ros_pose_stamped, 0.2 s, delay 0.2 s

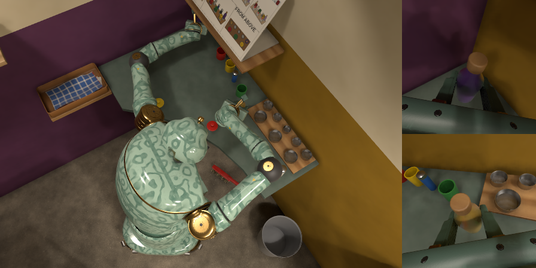R 539 167 100, 66 34 -67, 47 -88 1, 40. L 605 695 90, 55 63 -55, 75 -66 -2, 40. Base. Camera -15 -384 1451, 22 34 -91, 88 -47 3
right_pose: {position: {x: 0.5394, y: 0.1673, z: 0.0999}, orientation: {x: -0.886, y: -0.221, z: -0.396, w: 0.094}}
right_gripper: {position: 0.0395}
left_pose: {position: {x: 0.6046, y: 0.6953, z: 0.0902}, orientation: {x: -0.806, y: -0.358, z: -0.428, w: 0.200}}
left_gripper: {position: 0.0397}
base: {forward: 0.0000, left: 0.0000, turn_left: 0.000}

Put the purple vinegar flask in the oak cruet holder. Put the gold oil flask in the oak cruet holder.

right_pose: {position: {x: 0.5992, y: 0.1556, z: 0.0998}, orientation: {x: -0.889, y: -0.206, z: -0.398, w: 0.090}}
right_gripper: {position: 0.0337}
left_pose: {position: {x: 0.5773, y: 0.6538, z: 0.0908}, orientation: {x: -0.820, y: -0.322, z: -0.436, w: 0.182}}
left_gripper: {position: 0.0341}
